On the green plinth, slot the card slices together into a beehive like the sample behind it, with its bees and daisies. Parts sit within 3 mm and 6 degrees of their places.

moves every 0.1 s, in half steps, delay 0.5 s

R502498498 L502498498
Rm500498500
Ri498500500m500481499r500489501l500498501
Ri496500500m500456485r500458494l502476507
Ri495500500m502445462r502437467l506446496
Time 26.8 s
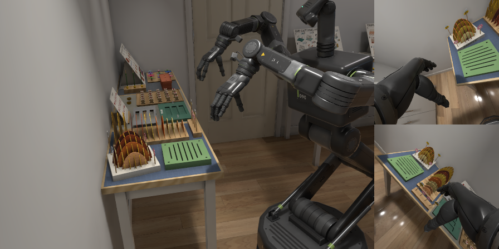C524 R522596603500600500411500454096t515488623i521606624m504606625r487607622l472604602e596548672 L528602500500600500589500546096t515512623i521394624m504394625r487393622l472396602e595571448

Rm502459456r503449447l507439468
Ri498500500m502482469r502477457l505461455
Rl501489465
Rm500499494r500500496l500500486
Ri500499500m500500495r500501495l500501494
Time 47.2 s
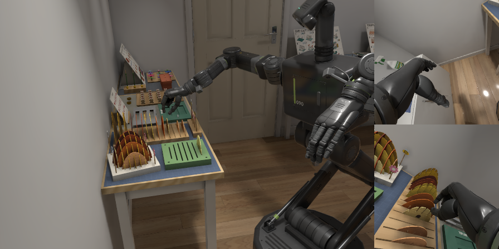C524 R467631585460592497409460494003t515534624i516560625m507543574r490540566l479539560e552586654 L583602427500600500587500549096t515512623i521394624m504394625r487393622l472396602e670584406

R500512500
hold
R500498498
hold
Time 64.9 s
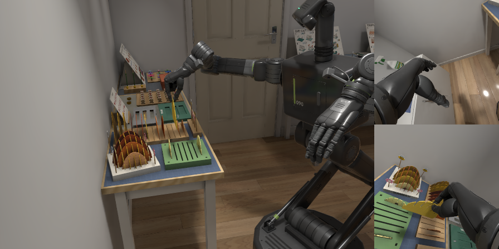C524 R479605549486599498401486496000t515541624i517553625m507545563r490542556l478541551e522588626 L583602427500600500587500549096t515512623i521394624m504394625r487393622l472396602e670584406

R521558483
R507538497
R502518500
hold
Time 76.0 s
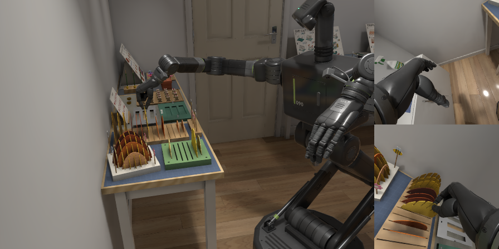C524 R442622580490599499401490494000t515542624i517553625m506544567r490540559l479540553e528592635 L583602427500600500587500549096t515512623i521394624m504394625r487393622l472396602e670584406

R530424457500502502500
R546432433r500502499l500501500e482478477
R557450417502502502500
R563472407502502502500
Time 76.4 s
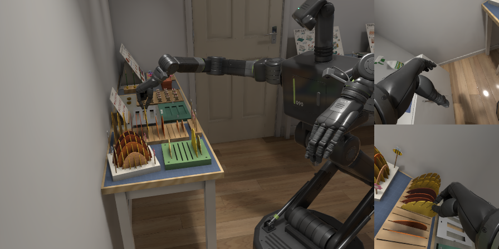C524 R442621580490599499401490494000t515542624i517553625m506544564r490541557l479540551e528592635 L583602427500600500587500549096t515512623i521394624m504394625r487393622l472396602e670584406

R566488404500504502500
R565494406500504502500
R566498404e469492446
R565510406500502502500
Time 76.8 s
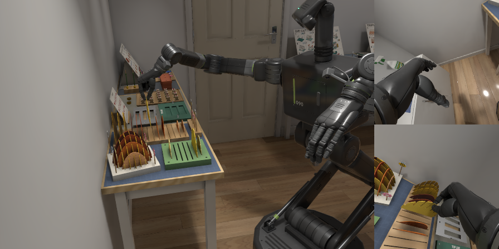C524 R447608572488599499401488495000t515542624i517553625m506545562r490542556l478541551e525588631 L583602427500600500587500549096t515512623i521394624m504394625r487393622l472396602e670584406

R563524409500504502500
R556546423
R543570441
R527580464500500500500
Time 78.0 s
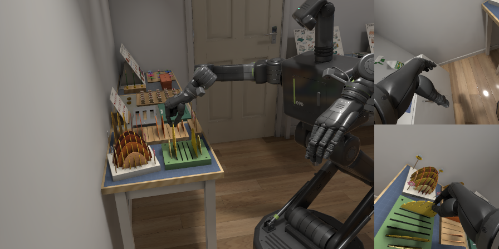C524 R477624528485599501401485499000t515541624i517553625m506545562r490543556l478542551e513594606 L583602427500600500587500549096t515512623i521394624m504394625r487393622l472396602e670584406

R501498504
hold
hold
hold
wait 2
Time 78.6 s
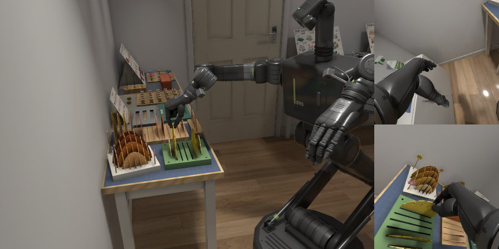C524 R477624528485599500401485499000t515541624i517553625m506545562r490543556l478542551e513594607 L583602427500600500587500549096t515512623i521394624m504394625r487393622l472396602e670584406

hold
R500500502502498500500
R500502500504498499500
R502502500502498498500
R502502500
R502504502
R502508502
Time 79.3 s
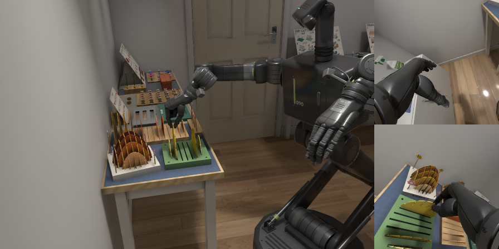C524 R477624529485599500401485499000t515541624i517553625m506545562r490543556l478542551e513594607 L583602427500600500587500549096t515512623i521394624m504394625r487393622l472396602e670584406

R502510502
R502514502
R502516500
R502518500
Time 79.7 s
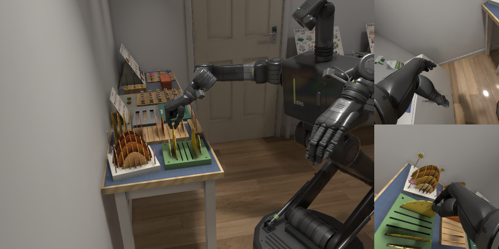C524 R477625528486599502401486497000t515541624i517553625m506545562r490543556l478542551e513594607 L583602427500600500587500549096t515512623i521394624m504394625r487393622l472396602e670584406

hold
R502502502
hold
hold
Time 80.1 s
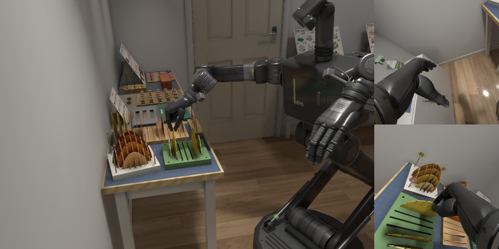C524 R477628529486599502401486497000t515541624i517553625m506545562r490543556l478542551e513595607 L583602427500600500587500549096t515512623i521394624m504394625r487393622l472396602e670584406

R500500502t501506498i500494498
Rt499500500i500499500
R502498502t500499500i500501500
R502496502t500498500i500502500
R502490502t501498500i500502500
R500480502t501497500i500503500
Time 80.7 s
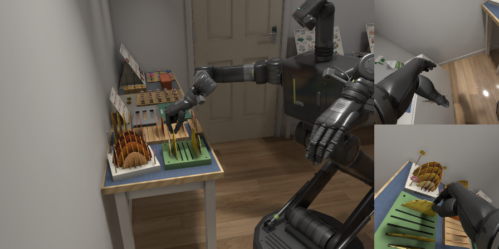C524 R477630528486599502401486497000t515541624i517553625m506545562r490543556l478542551e513596607 L583602427500600500587500549096t515512623i521394624m504394625r487393622l472396602e670584406

R500456502t500495500i499505500m500499504r500498504l501498502
R495436505i499504500r500499503l500499503
R478432521t500497500m500499508r500498507l501498506
R457444539500500502500m500500505r500500504l500499504e509472530
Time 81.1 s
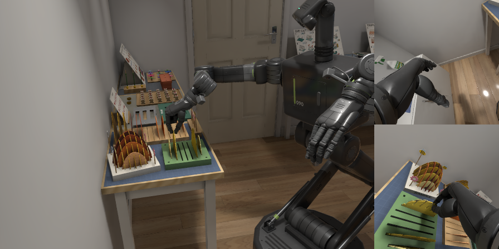C524 R477630528486599502401486497000t515539625i516555625m506545562r490543556l478542551e513596607 L583602427500600500587500549096t515512623i521394624m504394625r487393622l472396602e670584406

R435462558t500499500m500500504r500500504
R423478568500498502500m500500502r500500502l500500502
R416486573497498504500m500500502r500500502
R414488574497498504500m500500502
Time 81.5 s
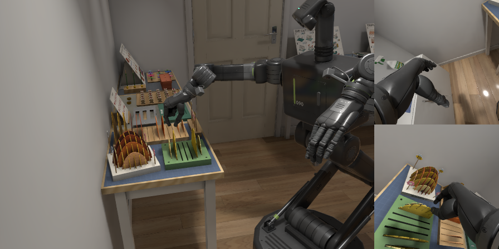C524 R476621529486599502401486497003t515535625i516560625m507544566r490542559l478541553e513594607 L583602427500600500587500549096t515512623i521394624m504394625r487393622l472396602e670584406

R414486574499498504500m500500502r500499501l501500501
R416486573499498504500r500499501e512492524
R417486571499498506500m500500501
R414486572r500500501l500499501
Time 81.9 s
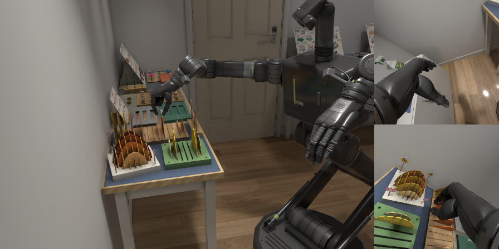C524 R462614541485599501401485496004t515534624i516560625m507544571r490541564l478540557e515590614 L583602427500600500587500549096t515512623i521394624m504394625r487393622l472396602e670584406

R417486571499498504500r500500501
R419490571497498504500l500500501
R428508561
R443526549499500504500
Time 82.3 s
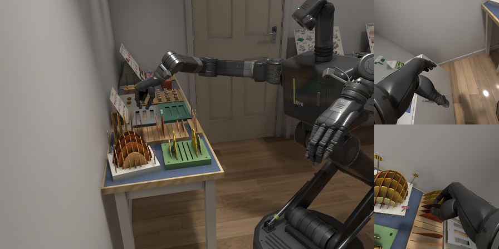C524 R443612556483599500402483495004t515533624i516560625m507544573r490541565l479540559e518590620 L583602427500600500587500549096t515512623i521394624m504394625r487393622l472396602e670584406

R464540530
R485544514
R498528502
R502508500500500502500
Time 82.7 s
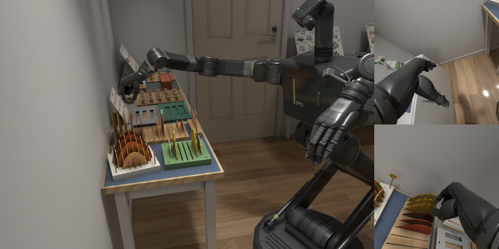C524 R425610571481598499402481494004t515533624i516560625m507544574r490540566l478539560e518589620 L583602427500600500587500549096t515512623i521394624m504394625r487393622l472396602e670584406

hold
hold
hold
hold
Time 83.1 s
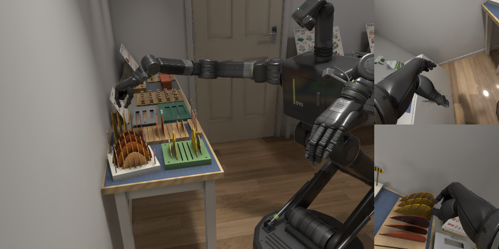C524 R419619576480598499402480494004t515533624i516560625m507544574r490541566l479539560e518592619 L583602427500600500587500549096t515512623i521394624m504394625r487393622l472396602e670584406

R502498498
R504498499
hold
hold
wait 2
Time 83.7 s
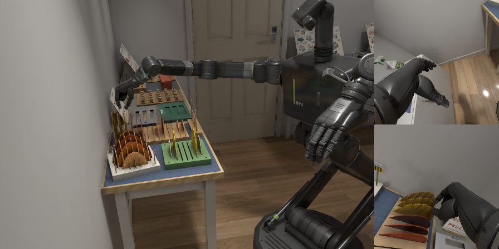C524 R418619576479598499402479494004t515533624i516560625m507544574r490541566l479539560e518592619 L583602427500600500587500549096t515512623i521394624m504394625r487393622l472396602e670584406

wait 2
R500512498
R498528498e500504500
R498534500e500504500
R500524500
R502514500
hold
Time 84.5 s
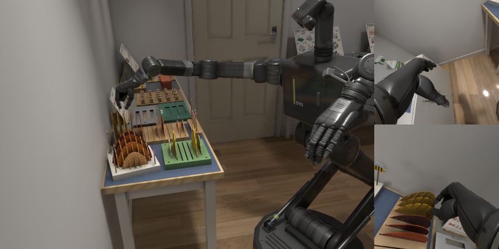C524 R419619576479598499402479494004t515533624i516560625m507544574r490541566l479539560e518593620 L583602427500600500587500549096t515512623i521394624m504394625r487393622l472396602e670584406

hold
hold
Rt500505500i501495500
hold
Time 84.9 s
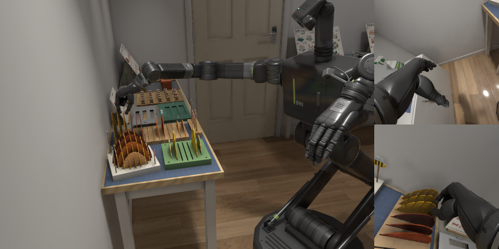C524 R418625575479598499402479494004t515533624i516560625m507544574r490541566l479539560e518594620 L583602427500600500587500549096t515512623i521394624m504394625r487393622l472396602e670584406

Rt500505500i501495500
Rt500505500i500495500
Rt500505500i500495500
Rt500503499i500497499
Rt501507497i502492497m500500499r500500498l500500498
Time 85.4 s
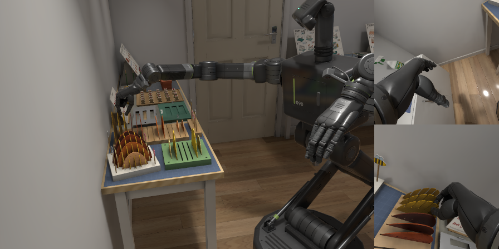C524 R418626575479598499402479494000t515536625i516558626m507544574r490541566l479539560e518594620 L583602427500600500587500549096t515512623i521394624m504394625r487393622l472396602e670584406

Rt501512495i502488495m500500497r500500497l501500497
R502490502501500494500t502515494i502490495
R500474502501500484500i501492496m500500497r500500497l501501497
R498460500501500482500m500500497r500500497
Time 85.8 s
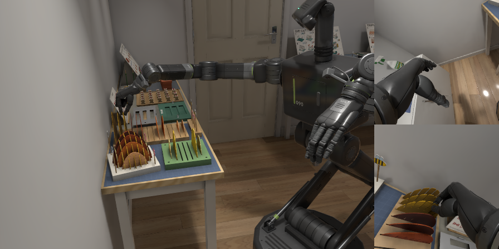C524 R418626575479598499402479494000t515540625i516554626m507544574r490541566l479539560e518594620 L583602427500600500587500549096t515512623i521394624m504394625r487393622l472396602e670584406

R500452498t502512495m500500497l500500498
R504460501501500496500t501511496i502489495m500500497r500500497l500500498
R504478503
Rm500500497r500501497l500501498
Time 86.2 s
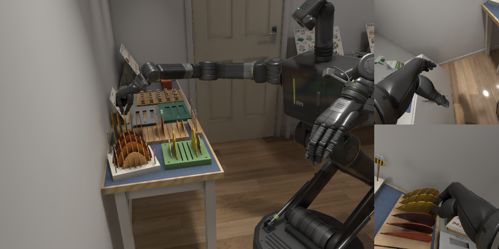C524 R418625576483598499402482494000t515540624i517551626m507544571r490540563l479539557e518594619 L583602427500600500587500549096t515512623i521394624m504394625r487393622l472396602e670584406

hold
hold
R502474498t502511496i502489496m500501498r500501498l500501498
R504446501
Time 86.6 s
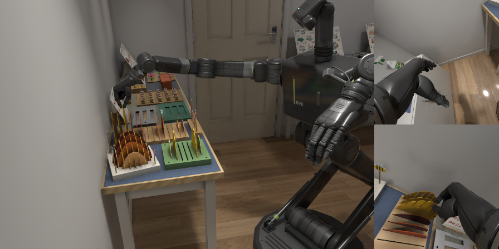C524 R418617576490599499401490494000t515541624i516553625m507544567r490540560l479540554e515590614 L583602427500600500587500549096t515512623i521394624m504394625r487393622l472396602e670584406

R504416499
R509402497m500500499r499501499
R525400482
R546412468e506466501
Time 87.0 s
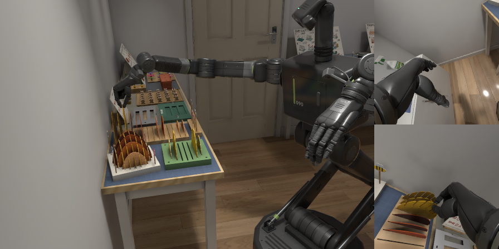C524 R418617576490599499401490494000t515541624i517553625m507544565r490541558l478541553e515589614 L583602427500600500587500549096t515512623i521394624m504394625r487393622l472396602e670584406

R567434453502500502500e511476518
R581458445
R588480436502500502500
R593492433
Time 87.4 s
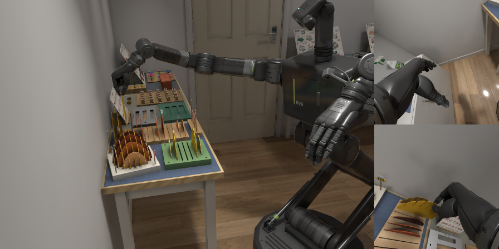C524 R419600575490599499401490494000t515541624i517553625m507545563r490542556l478542551e514583610 L583602427500600500587500549096t515512623i521394624m504394625r487393622l472396602e670584406

R593500433500500502500
R593500433
R593500433502500500500e496494489
R593502433502500500500e493488481
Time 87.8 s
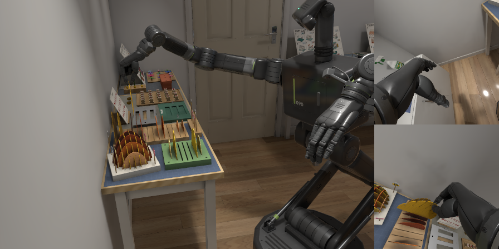C524 R433588565488599500401488494000t515541624i517553625m507545563r490543556l478542551e516578613 L583602427500600500587500549096t515512623i521394624m504394625r487393622l472396602e670584406

R593506433
R591514435500500500500
R586530438500500502500
R577548444
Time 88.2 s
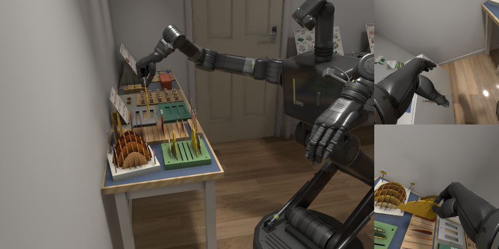C524 R452588551486599500401486494000t515541624i517553625m507545563r490543556l478542551e516580615 L583602427500600500587500549096t515512623i521394624m504394625r487393622l472396602e670584406

R556568459
R537584476e495528491
R518586491e500530502
R506578499500500500500e501534506
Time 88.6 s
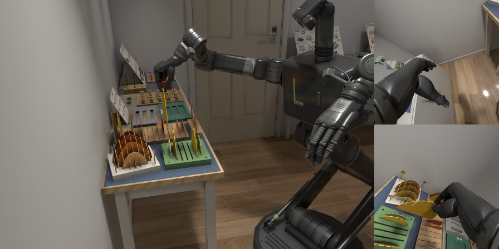C524 R471590537484599501401484494000t515541624i517553625m507545563r490543556l478542551e515578610 L583602427500600500587500549096t515512623i521394624m504394625r487393622l472396602e670584406

R502566502e503528509
R502552502
R502528502
hold
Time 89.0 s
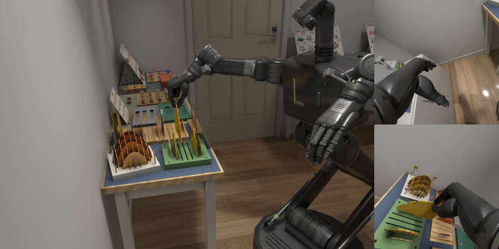C524 R482606529484599502401484494000t515541624i517553625m507545563r490543556l478542551e513583606 L583602427500600500587500549096t515512623i521394624m504394625r487393622l472396602e670584406

hold
hold
hold
hold
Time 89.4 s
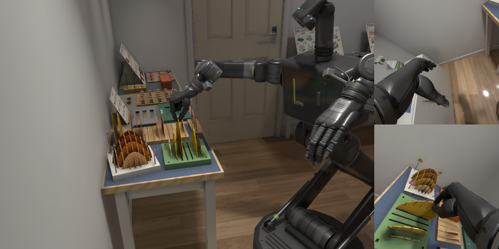C524 R482619529484599502401484494000t515541624i517553625m507545563r490543556l478542551e513589608 L583602427500600500587500549096t515512623i521394624m504394625r487393622l472396602e670584406

R499498504
hold
hold
hold
hold
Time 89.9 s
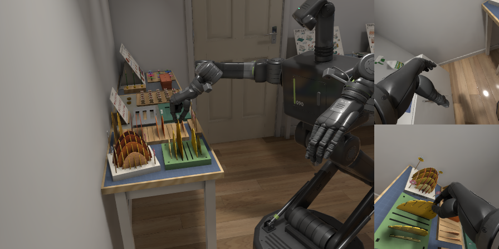C524 R482619529484599502401484494000t515541624i517553625m507545563r490543556l478542551e513590608 L583602427500600500587500549096t515512623i521394624m504394625r487393622l472396602e670584406

hold
hold
R502498502500504500500
R502500500500508500500
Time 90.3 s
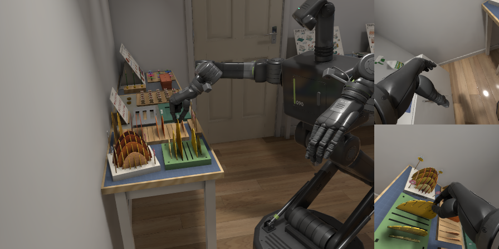C524 R482619529484599502401484494000t515541624i517553625m507545563r490543556l478542551e513590608 L583602427500600500587500549096t515512623i521394624m504394625r487393622l472396602e670584406

R502502500
R502506500
R502506502
R502508502
R502510502
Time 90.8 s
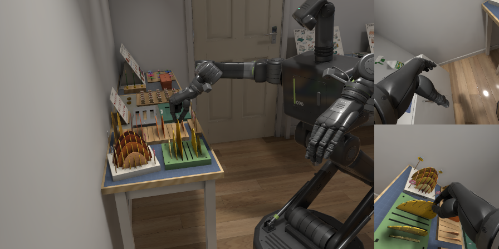C524 R482619529484599502401484495000t515541624i517553625m507545563r490543556l478542551e513590608 L583602427500600500587500549096t515512623i521394624m504394625r487393622l472396602e670584406

R502514502
R502516502
R502518502
hold
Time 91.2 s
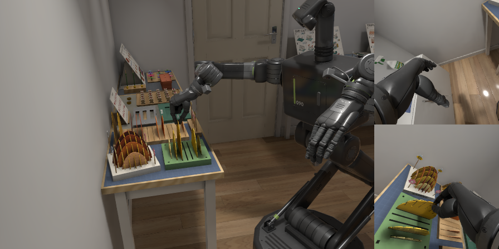C524 R482621529484599502401484498000t515541624i517553625m507545563r490543556l478542551e513590607 L583602427500600500587500549096t515512623i521394624m504394625r487393622l472396602e670584406

R500502502
hold
Rt503511496
Rt502508498i501491497
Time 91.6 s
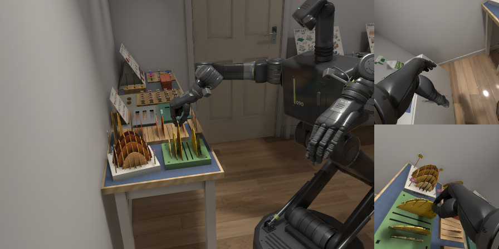C524 R482624529484599502401484498000t515541624i517553625m507545563r490543556l478542551e513592607 L583602427500600500587500549096t515512623i521394624m504394625r487393622l472396602e670584406

R502500502t500503499i500497499
Rt499500500i500501500
Rt500499500i500501500
R502496502t500498500i500502500
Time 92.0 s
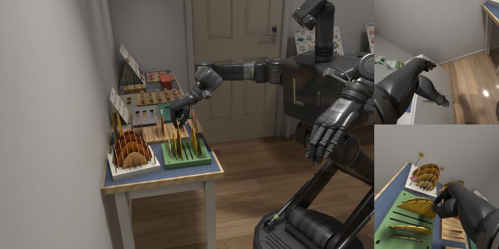C524 R482625529484599502401484498000t515541624i517553625m507545563r490543556l478542551e513593608 L583602427500600500587500549096t515512623i521394624m504394625r487393622l472396602e670584406

R502490502t500497500i500502500
R502480502t501496500i500504500
R500458502t500497500m500500502r500499502l500499501
R495438503t500497500i499503500m500499505r500499504l500499504
R479436515i499502500m500497506l500499503
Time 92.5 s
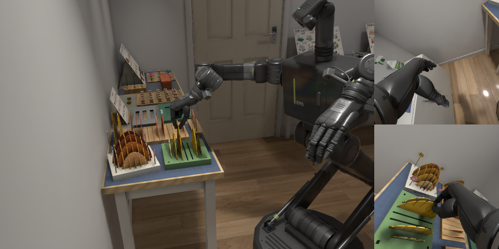C524 R482626529484599502401484498000t515539624i516555625m507545563r490543556l478542551e513593608 L583602427500600500587500549096t515512623i521394624m504394625r487393622l472396602e670584406

R458448529499498504500i499502500m499499506r500499506l501499505e508476522
R435468547499498506500e515486541
R421484559499498506500t500499500m500501504r500500503l500500503e520498550
R412494564499498508500m500500502r500500502l500500502e520504546
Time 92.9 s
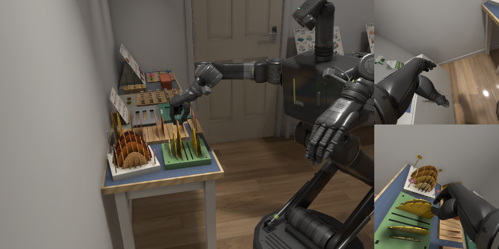C524 R481620529484599502401484498001t515535624i516558625m507545564r490542557l478541551e513591607 L583602427500600500587500549096t515512623i521394624m504394625r487393622l472396602e670584406

R412494562499498508500m500500502r500500502
R412496562499500508500m500500502
R412494560497500508500l501500501
R412494560498498510500r500499501
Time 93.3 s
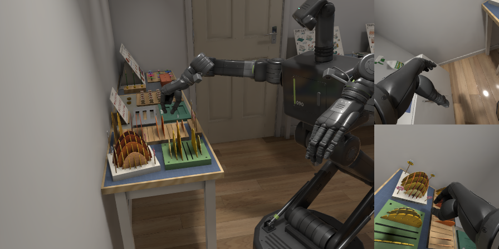C524 R471611536482598502402482497003t515534624i515560625m506543571r490541563l478540557e514587611 L583602427500600500587500549096t515512623i521394624m504394625r487393622l472396602e670584406

R412494562498498510500l501499501
R412496562499498508500e505500509
R412494560499498508500e502496502
R412494560498498510500
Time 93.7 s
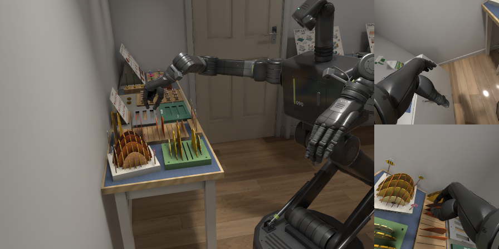C524 R452610549477597501403477496004t515533624i515560625m506543574r490541565l478540558e518588619 L583602427500600500587500549096t515512623i521394624m504394625r487393622l472396602e670584406

R415498558498498510500
R428518550499500508500
R442534539499500506500
R466544520
